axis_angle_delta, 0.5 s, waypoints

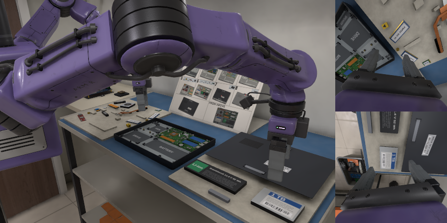R 555 -407 116, 0 0 -100, 87 50 0, 94. L 496 230 89, 2 -6 -100, 54 84 -4, 66. Base. Camera 94 -742 445, 44 83 -35, 87 -48 -4

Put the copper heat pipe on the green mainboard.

right position: 0.0 0.1 0.0
left position: -3.2 13.3 -1.4; rotation: -0.04 -0.09 -1.00 35.2
base: 0.0 0.0 0.0
